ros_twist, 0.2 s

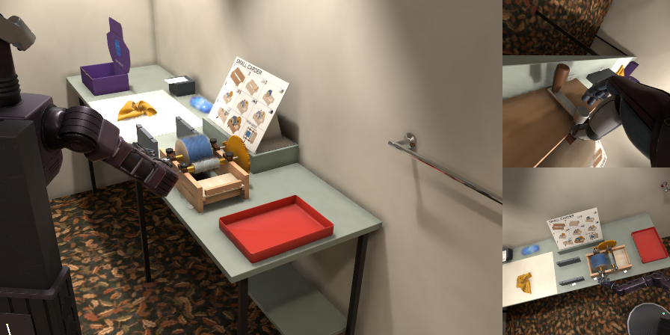R 603 -216 95, 59 -74 -33, 64 67 -37, 46, tips 13 10 104, 20 68 105, 5 69 105, -9 34 53, -18 33 47. Base. Camera -1055 -660 963, 88 6 -47, 7 -100 1

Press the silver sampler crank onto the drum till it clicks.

twist: {linear: {x: -0.008, y: 0.005, z: 0.001}, angular: {x: 0.00, y: 0.00, z: 0.00}}
gripper: {position: 0.045}
thumb: {thumb_x: 0.000, thumb_y: 0.000, thumb_z: 0.000}
index: {index_x: 0.000, index_y: 0.000, index_z: 0.000}
middle: {middle_x: 0.000, middle_y: 0.000, middle_z: 0.000}
ring: {ring_x: 0.000, ring_y: 0.000, ring_z: 0.000}
little: {little_x: 0.000, little_y: 0.000, little_z: 0.000}
cmd_vel: {linear: {x: 0.000, y: 0.000}, angular: {z: 0.00}}
